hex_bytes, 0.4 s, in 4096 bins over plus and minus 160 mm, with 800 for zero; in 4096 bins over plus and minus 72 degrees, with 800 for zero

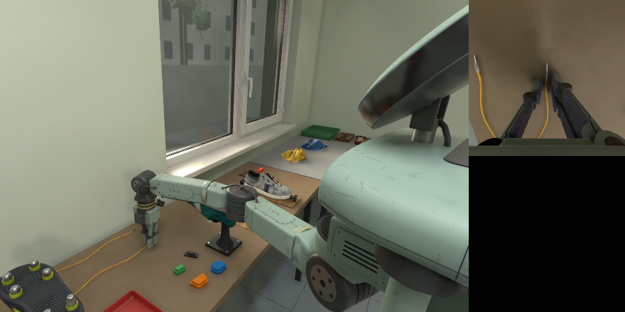R -302 661 869, 0 100 0, 88 0 -47, 17. Base. Camera 1439, 1 33 94, 100 -3 0

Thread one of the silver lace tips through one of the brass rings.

8067F88227FE800808FFF800800800
